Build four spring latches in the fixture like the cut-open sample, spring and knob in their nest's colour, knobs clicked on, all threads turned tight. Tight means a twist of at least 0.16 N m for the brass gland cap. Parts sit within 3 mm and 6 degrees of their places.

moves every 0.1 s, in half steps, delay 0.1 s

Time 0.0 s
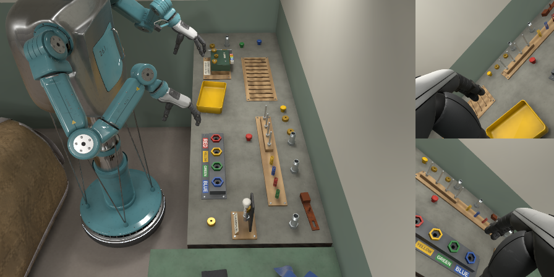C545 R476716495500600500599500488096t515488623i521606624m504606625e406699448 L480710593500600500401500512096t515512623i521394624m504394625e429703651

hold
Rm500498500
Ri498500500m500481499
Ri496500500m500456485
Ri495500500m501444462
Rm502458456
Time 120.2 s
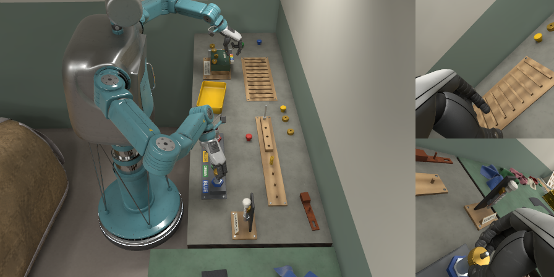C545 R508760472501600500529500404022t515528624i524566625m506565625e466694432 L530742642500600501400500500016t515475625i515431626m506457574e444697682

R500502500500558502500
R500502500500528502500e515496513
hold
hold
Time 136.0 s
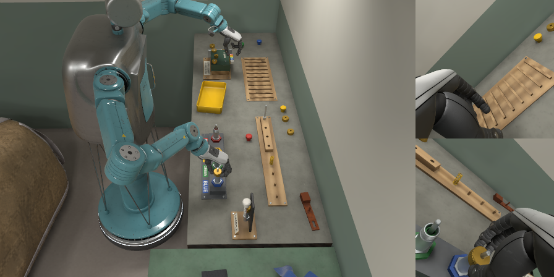C545 R507761472500600501596500472022t515528624i525565625m506565625e442688420 L530742642500600501400500500016t515475625i515431626m506457574e444697682

R500502500498614500500e605522556
R500502500498614500500
R500502500498614502500
R500502500498604502500e563524555
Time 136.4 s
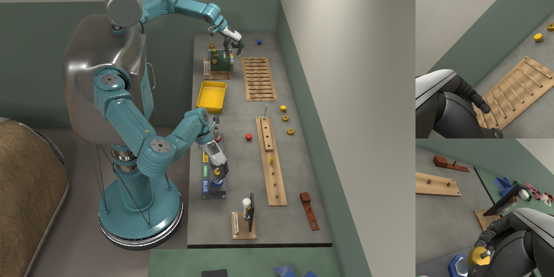C545 R508761472501600501547500412022t515528624i525565625m506564625e462693430 L530741642500600501400500500016t515475625i515431626m506457574e444697682

R498502500498584502500
R498502500498556502500e530504530
R498502500498528502500
R500500500
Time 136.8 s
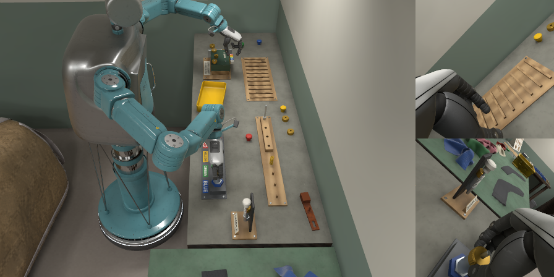C545 R507761472501600500496500400022t515528624i525565625m506564625e471697438 L530742642500600501400500500016t515475625i515431626m506457574e444697682

hold
hold
R500502500500498502500t502512497i498494498m500495498
R500502500500494502500t501504499i499498499m500498499
R500500500500488500500t500499500i500501500m500501500
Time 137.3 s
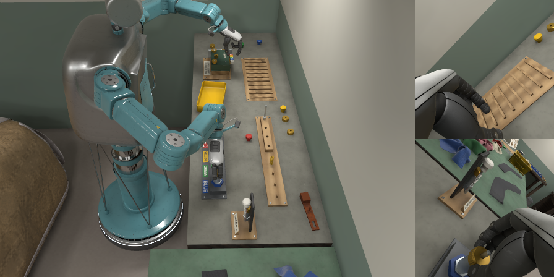C545 R507761472500600500496500400022t515528624i524565625m506565625e472696439 L530742642500600501400500500016t515475625i515431626m506457574e444697682

R500500500500482500500t500499500i501501500
R500500500500464500500t500499500i501502500m500502500
R500500500500446500500t500498500i500502500m500503500
R500500498502422500500t500496500i500504500m500504500
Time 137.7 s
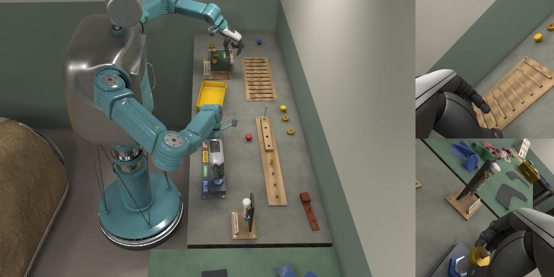C545 R507761472500600500510500401026t515526625i525567625m506566625e471696437 L530742642500600501400500500016t515475625i515431626m506457574e444697682

R500500498502402500500i500502500e442474452
R500500500500392500500t500498500m500502500
R500498502500390500500i499500500
R500498500500388500500t500501500
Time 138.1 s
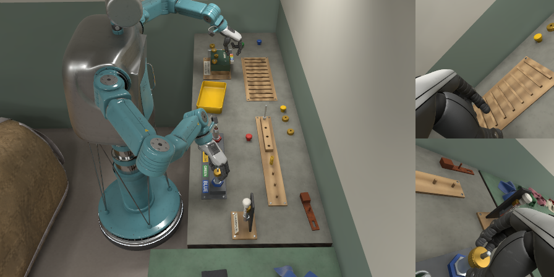C545 R508761472500600500568500427032t515523625i525570625m506570625e460691428 L530742642500600501400500500016t515475625i515431626m506457574e444697682

R500498500502390500500
R500500500502396500500
R500500498502402500500
R502500498502412500500
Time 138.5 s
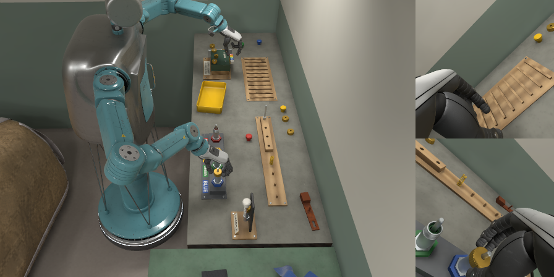C545 R507761472499600500600501496032t515523625i524570625m506570625e440688419 L530741642500600500400500500016t515475625i515431626m506457574e444697682

R502500498502424500500
R502500500500430500500
R502500500500432500500
R502500500500432500500e520490502
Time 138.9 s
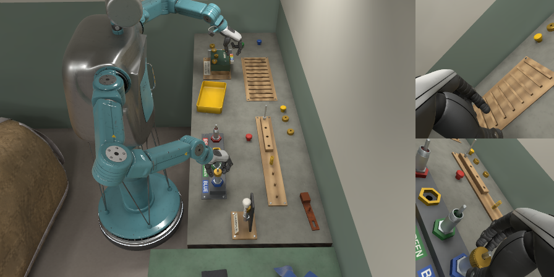C545 R507761472499600500586501551032t515523625i524570625m506570625e434687417 L530742642500600501400500500016t515475625i515431626m506457574e444697682

R502500498500432500500
R502498500500430500500
R500500502500418500500
R500500502502408500500
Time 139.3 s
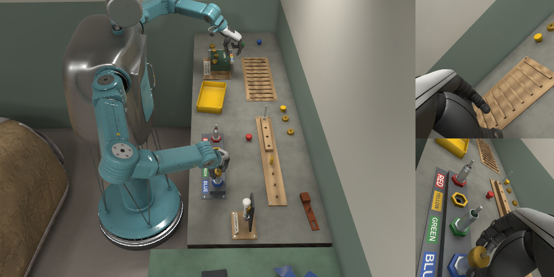C545 R508761472500600499553501585032t515523625i524570625m506570625e440685419 L530742642500600501400500500016t515475625i515431626m506457574e444697682

R500498502502414500500
R500498502502430500500
R498500502500458500500
R500500502500482500500
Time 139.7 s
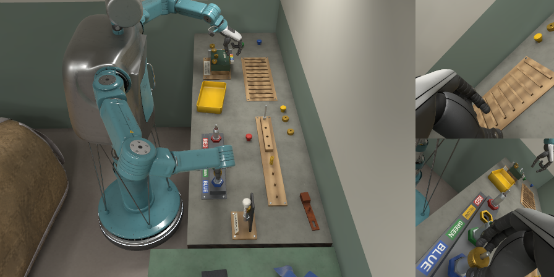C545 R508761472500600500497500600032t515523625i524570625m506570625e451687423 L530742642500600501400500500016t515475625i515431626m506457574e444697682

hold
hold
hold
R498500498500502500500t500506500i500495500m500495500
R498500498500504500500
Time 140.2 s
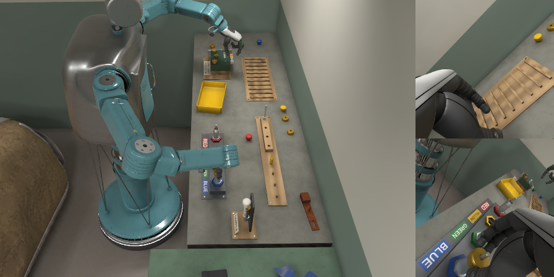C545 R508761472500600500489500599032t515523625i524570625m506570625e453687424 L530742642500600501400500500016t515475625i515431626m506457574e444697682

R500500500500506500500m500495500
R500500500500510500500t500499500i500495500
R500502500500530500500t501508498i499497499m500497499
R500502500498554500500t502521493i498492497m500491496
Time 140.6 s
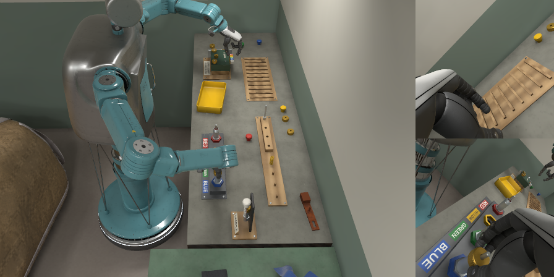C545 R508761472500600500494500600025t515526625i524566626m506566626e452687423 L530742642500600501400500500016t515475625i515431626m506457574e444697682

R500502498498572500500t504533487i498487495m499486493
R500502498500582500500t503529489i498487496m499488495
R500502500500584500500i498486496m499487495
R500502500500578500500t503529488i497485495m500486494
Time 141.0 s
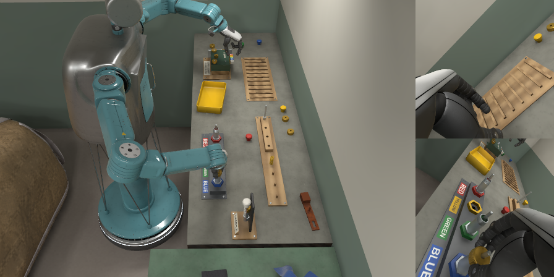C545 R508761472500600499539501592021t515529624i524565625m506565625e442687419 L530742642500600501400500500016t515475625i515431626m506457574e444697682

R500502500500572500500t504531487i497484495
R500502500500568500500
R500502500500568500500
R500502500500568500500
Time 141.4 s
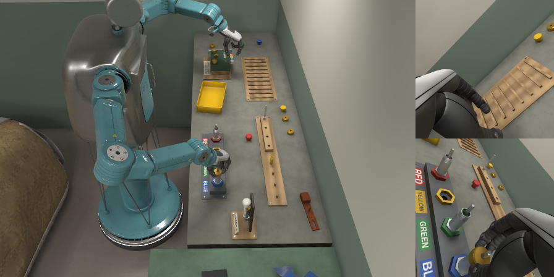C545 R507761472499600499580501560021t515529624i524565625m506565625e435686418 L530742642500600501400500500016t515475625i515431626m506457574e444697682

R500502500500570500500
R502502498500574498500
R502502498500574498500
R502502496500574500500t509531487m499484493e549506514
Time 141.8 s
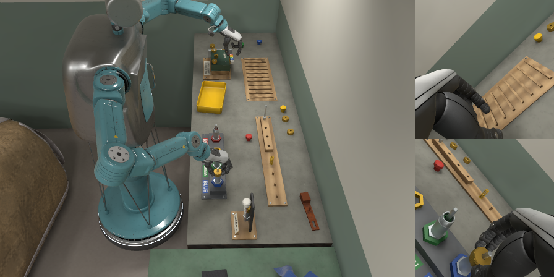C545 R507761472500600500599500515020t511530624i524564625m507566625e436688418 L530742642500600501400500500016t515475625i515431626m506457574e444697682

R502502496500572500500
R502502494498556500500t513531488m498482493
R500500500500480500500
Rt515531488m499486494
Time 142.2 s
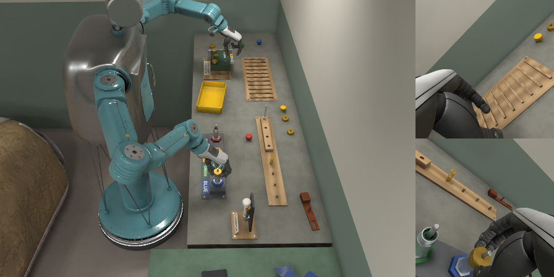C545 R507761472500600500595500469019t508530623i524564625m506564624e446689421 L530742642500600501400500500016t515475625i515431626m506457574e445697682

hold
hold
Ri497483494
R500500504502504500500
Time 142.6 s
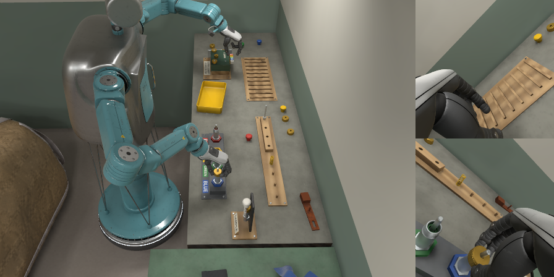C545 R507761472500600500599500486019t512530624i524565625m505563624e441689419 L530741642500600501400500500016t515475625i515431626m506457574e444697682

R502500506502510502500
R502500506500516502500t512531487
R502500506500522500500
R502500506500524500500
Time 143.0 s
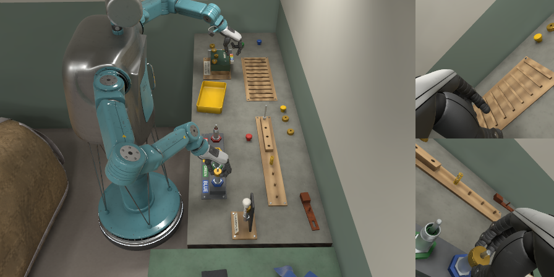C545 R507761472499600500598501480019t511530624i523565625m505563624e443689420 L530741642500600501400500500016t515475625i515431626m506457574e444697682

R502500504500522500500t515532487
R502500504500518500500
hold
Rt517532486
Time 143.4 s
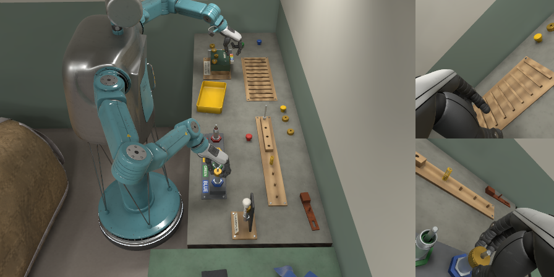C545 R507761472500600500594500467019t510530624i523565625m505564624e447690421 L530741642500600501400500500016t515475625i515431626m506457574e444697682

R500500500500498500500
hold
hold
Rt517532486i497482493
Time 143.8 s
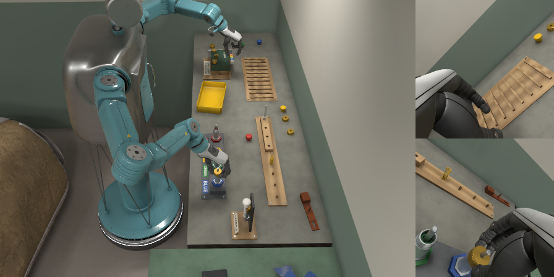C545 R507761472500600500595500467019t511530624i524565625m505564624e446690421 L530741642500600501400500500016t515475625i515431626m506457574e444697682

hold
Rt511520494i498489497m500492497 L503502508500498500500t500503500i500497500
R502500502500500500500t502504500i500498500m500499500 L506504528500494500500t500507500i500493500
Rt500499500i500501500m500501500 L510508555500490500500
R500500502500500500500t500499500i500502500m500501500 L514512581500486500500
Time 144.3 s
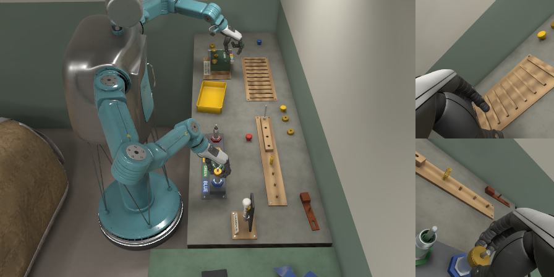C545 R507761472500600500595500468022t510528624i524566626m505564625e446690421 L531742646500600501400500497023t515479625i515427626m506457574e444697682

Rt501499500i500502500m500502500 L518516599500482500500
Rt501498500i500503500m500502500 L519518609500480500500
R500494502t503492500i500507500m500508500 L515518613500478500500
R500478500t505488500i500508500m501511500 L513518611500478500500
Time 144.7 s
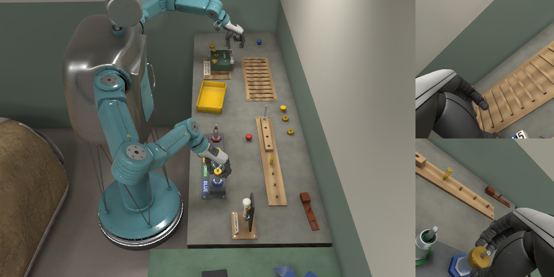C545 R507761472500600500595500468027t510526624i524569625m505567625e446690421 L534745666500600500401500485027t515482625i515424626m506457574e441696684

R502456498t504492500i500505500 L509518612500478498500
R504436498t502497500m501503500 L505518612502478498500
R510424497500496500500t501501500 L501520612502476500500
R523424490500490500500 L497522611500474500500
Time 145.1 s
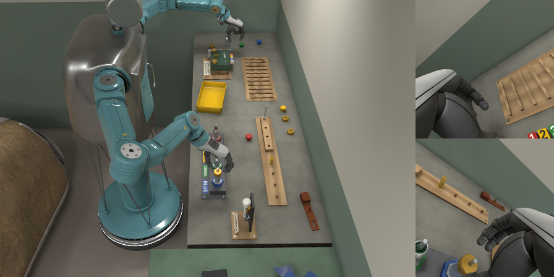C545 R508751472500600500595500468044t514517624i524575626m506576625e445688420 L536749690500600500405500469027t515482625i515424626m506457574e440696684

R543436481500484502500 L489522611500474500500
R562458471500476502500 L479520610502474500500
R574478466500472500500 L472524605502474500500
R578494466502470498500 L468528599502474500500
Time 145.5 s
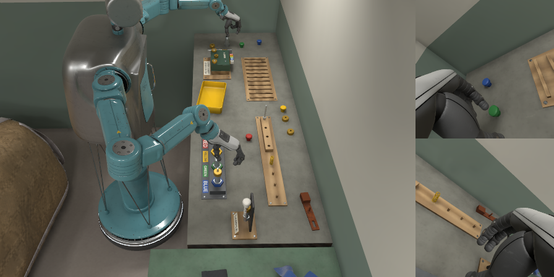C545 R518739468499600500598501481042t515518624i524575626m507576625e443684419 L533754713500600500412500452027t515482625i515424626m506457574e442698683

R568506471500474498500 L469530585502476500500
R546518478500482498500 L475530560502484500500e510502497
R525520486500490500500 L485526533500490500500e508504495
R509514493500494500500 L493514515e506504498
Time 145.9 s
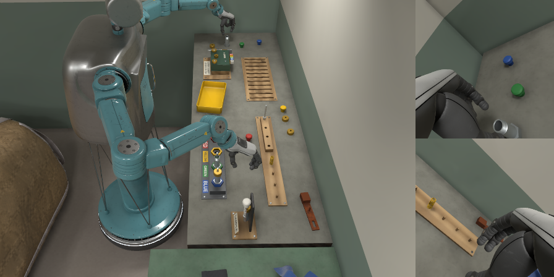C545 R530741462500600500600500497042t515518624i524575626m507576625e446684420 L527760728500600500420500440027t515482625i515424626m506457574e444699682

hold
hold
hold
hold
L504512500t500493500i500506500
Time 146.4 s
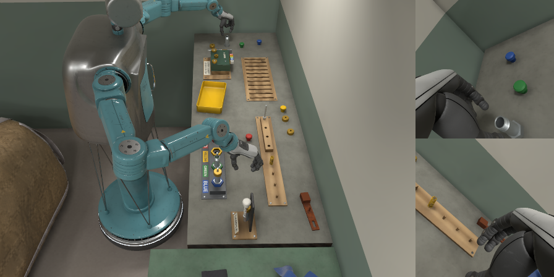C545 R531742462500600500600500499042t515518624i524575626m507576625e446685421 L527761729500600500421500439027t515482625i515424626m506457574e444700682

L506526500
L506536500t500493500i500506500
L504536500t500494500i500507500
L500534500t500495500i500507500
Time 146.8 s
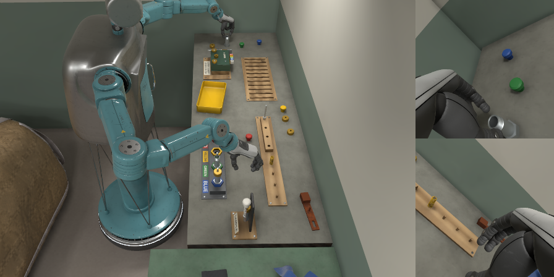C545 R531742462500600500600500499042t515518624i524575626m507576625e446685421 L528766729500600500421500439017t515475625i515430626m506457574e447702680

L498530500t500495500i500507500
L500518500t500495500i500507500
Lt500497499i500502499
Lt500494498i501508498
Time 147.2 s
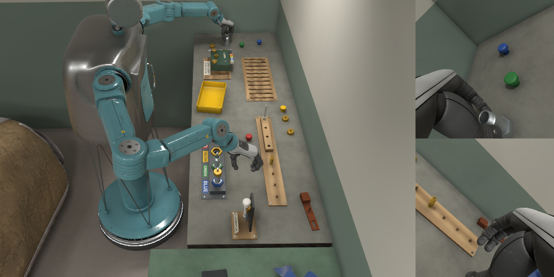C545 R531742462500600500600500499042t515518624i524575626m507576625e446685421 L528771729500600500421500439009t515471625i515436626m506457574e448705679

L500502500t501488496i502513495m500500497
Lt502484495i503518494
Lt502484495i503516494m500500497
Lm500500497
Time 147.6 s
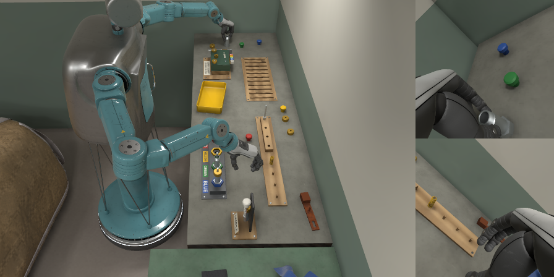C545 R531742462500600500600500499042t515518624i524575626m507576625e446685421 L528771729500600500421500439008t515470624i516438625m506457572e449705678

Lm500500497
Li502515495m500500497
R500490500 L500488500
R500472500e500486500 L500466500m500500497
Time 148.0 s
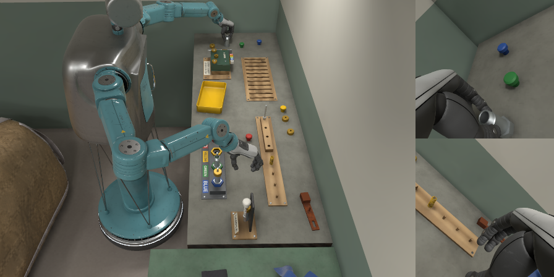C545 R531742462500600500600500499042t515518624i524575626m507576625e446685421 L528771729500600500421500439008t515470624i516438625m506456568e449705678

R500458502 L501438492500502498500
R500458502 L502414476500506498500
R500470500500498500500 L502408454500512500500m500500497
R500484500 L505416431500518500500
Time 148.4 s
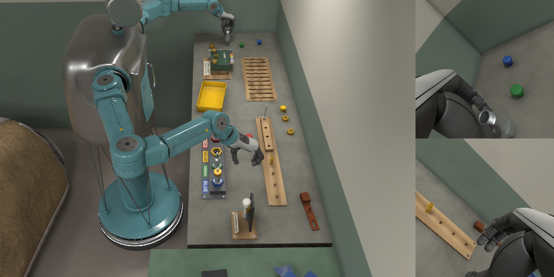C545 R531734462500600500600500500042t515518624i524575626m507576625e446682421 L528755724500600500418501442007t515470624i516438625m506456565e442697683

L507434413500522500500
L506450399500524500500m500499499
L507464391500526500500
L507474389498528502500
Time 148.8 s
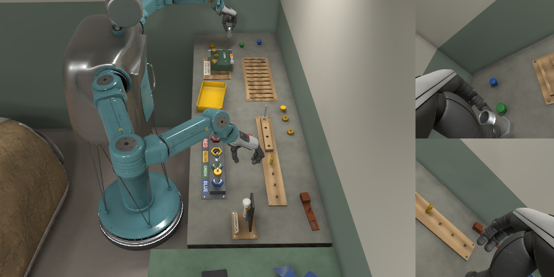C545 R531733462500600500600500500042t515518624i524575626m507576625e446682421 L529745707501600501411501454008t515470624i516438625m506456563e436692685

L507482387498528502500
L507484387498528500500
L503484385498528500500
L501482386498528500500
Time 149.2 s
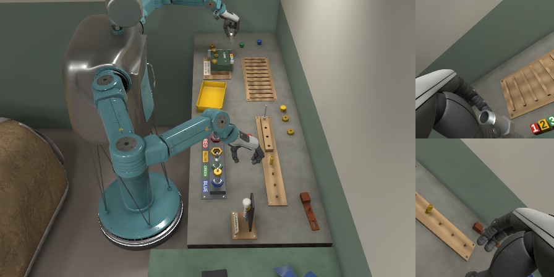C545 R531733462500600500600500500042t515518624i524575626m507576625e446682421 L531741684500600501404500473008t515470624i516438625m506455563e434691686

L499482386498528500500
L495484388500526500500e520506494
L493484388500526500500e522506494
L491484386498526500500
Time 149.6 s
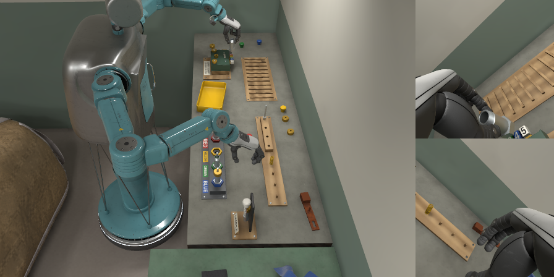C545 R531733462500600500600500500042t515518624i524575626m507576625e446682421 L530737660500600501400500492008t515470624i516438625m506455563e437692685

L489484387498526500500
L487484389498526500500t503484495
L485484389500526500500
L483484389500526502500
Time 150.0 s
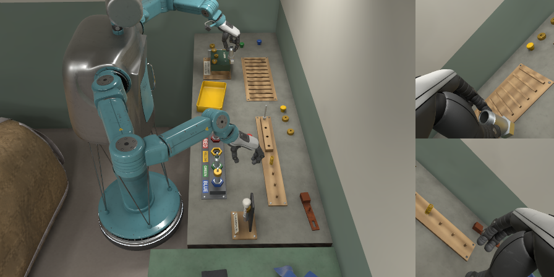C545 R531733462500600500600500500042t515518624i524575626m507576625e446682421 L527734637501600500401501510008t515470624i516438625m506455563e443695683

L481484389500526502500
L479484389498524500500
L475486390498524500500e555516466
L473486390500524500500e561512459
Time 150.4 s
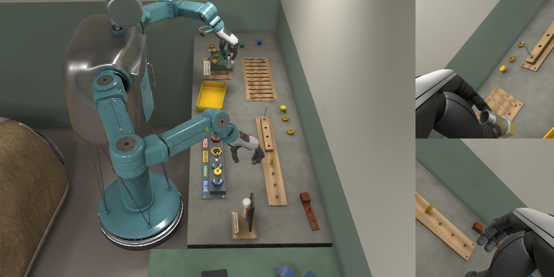C545 R531733462500600500600500500042t515518624i524575626m507576625e446682421 L523731614500600500404500528008t516469624i516438625m506455563e454700677

L473486390500524500500
L471486390500524500500
L471488390498524500500
L471490390498524500500
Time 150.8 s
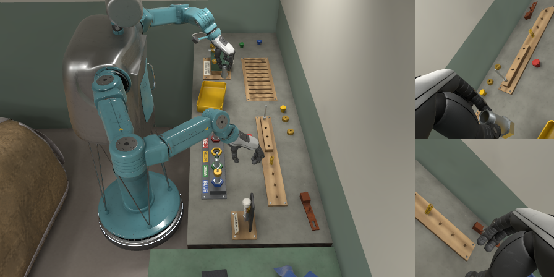C545 R531733462500600500600500500042t515518624i524575626m507576625e446682421 L517728591501600501410500544008t516469624i516438625m506455563e467703667

L471498392498524502500
L474508398500524500500
L479522417500518500500
L486532449500512500500
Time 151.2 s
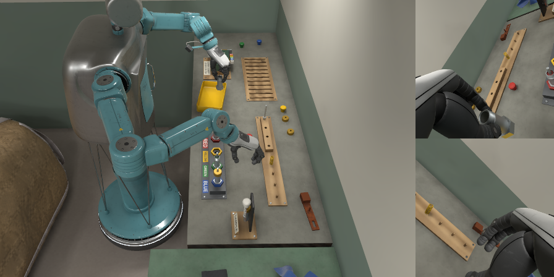C545 R531733462500600500600500500042t515518624i524575626m507576625e446682421 L512729569500600500419500559008t516469624i516438625m506455563e479707653

L492528477
L497514492
hold
hold
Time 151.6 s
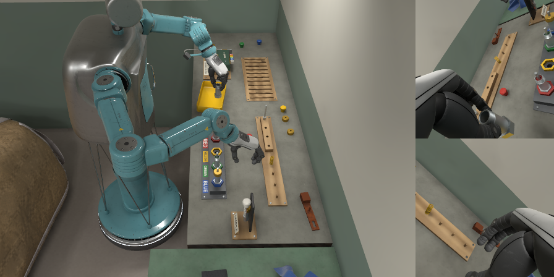C545 R531733462500600500600500500042t515518624i524575626m507576625e446682421 L510734564500600500421500561008t516469624i516438625m506455563e481710648

hold
B500500499
B504497490
B509491473
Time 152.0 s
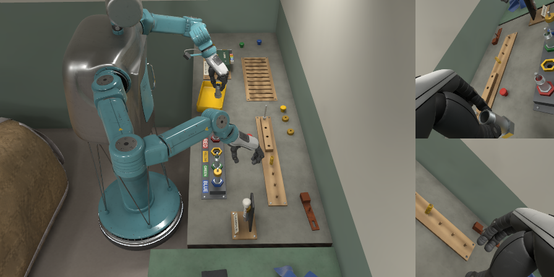C545 R530733462500600500600500500042t515518624i524575626m507576625e446682420 L510734564500600500421500562008t516469624i516438625m506455563e481710648

B515484455
B519480444
B521479440
B519480444
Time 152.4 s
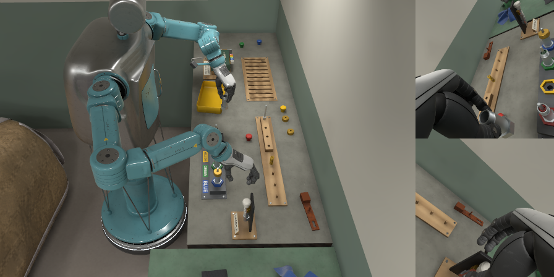C545 R523733437500600500599500486042t515518624i524575626m507576625e435682410 L518734542500600500431500572008t516469624i516438625m506455563e497710632

B515484454
B509490471
hold
hold
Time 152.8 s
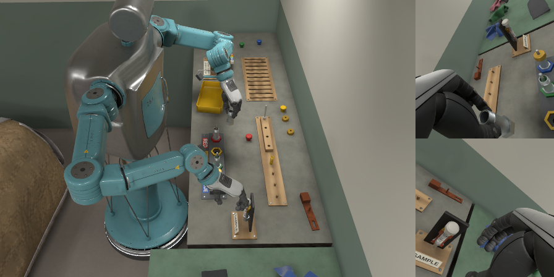C545 R514734417500600501597500474042t515518624i524575626m507576625e422682400 L521734521500600501440500580008t516469624i516438625m506455563e514710611

hold
hold
hold
hold
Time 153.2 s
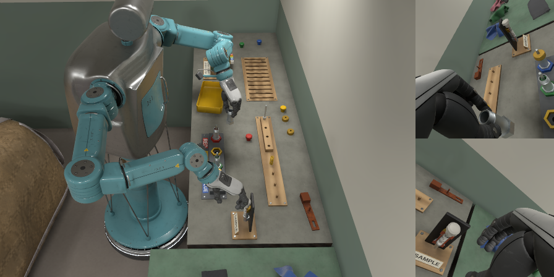C545 R515733419500600500597500474042t515518624i524575626m507576625e422682400 L521734523500600500439500580008t516469624i516438625m506455563e514710611

hold
L496508496498494502500
L489518491498488504500
L483528483498480506500
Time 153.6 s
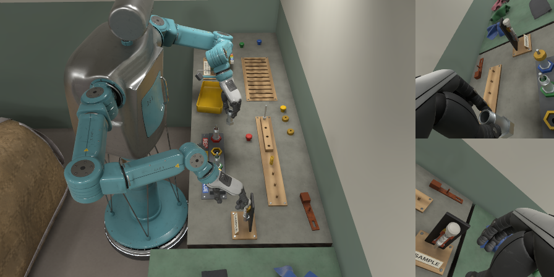C545 R515733419500600500597500474042t515518624i524575626m507576625e422682400 L521735522499600499437500578008t516469624i516438625m506455563e514710611

L478536480496474506500
L476544478497470508500
L476548478497470508500
L476550476497470508500
